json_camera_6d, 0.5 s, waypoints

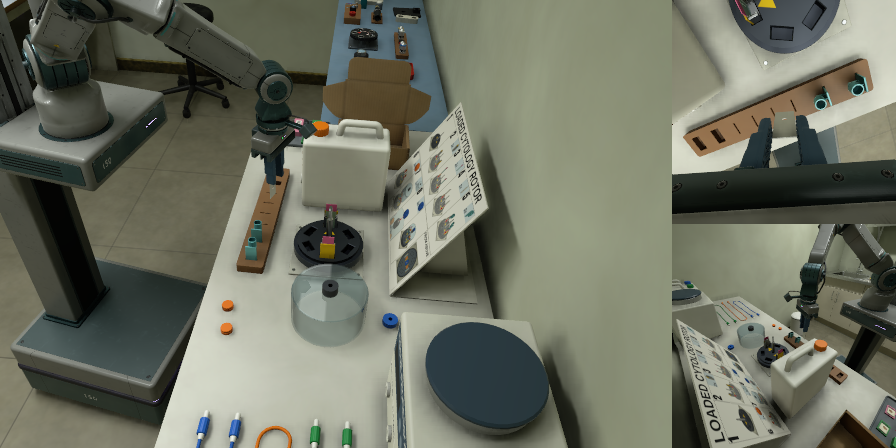R -137 -111 1182, -5 75 66, -41 59 -70, 24. Base. Camera 857, 6 -76 -65
{"arm": {"position": [-0.137, -0.111, 1.182], "rotation": [0.912, 0.298, -0.280, -0.407, 0.585, -0.701], "gripper": 0.024}, "base": [0.000, 0.000, 0.000]}

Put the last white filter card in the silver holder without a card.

{"arm": {"position": [-0.041, -0.089, 1.167], "rotation": [0.151, 0.647, -0.747, -0.987, 0.058, -0.149], "gripper": 0.022}, "base": [0.000, 0.000, 0.000]}
